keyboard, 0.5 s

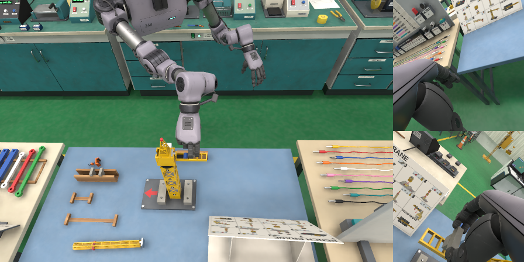R -33 685 464, -2 100 1, -3 0 -100, 32, tips 15 23 124, 23 71 125, 5 71 125, -12 44 55, -28 40 51. L 245 833 1002, 0 100 0, -46 0 89, 96, tips 15 12 123, 26 -105 124, 5 -106 125, -16 -106 122, -40 -102 103. Base. Camera 1802, -3 79 62, 100 4 0

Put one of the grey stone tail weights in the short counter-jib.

R> f11 x15
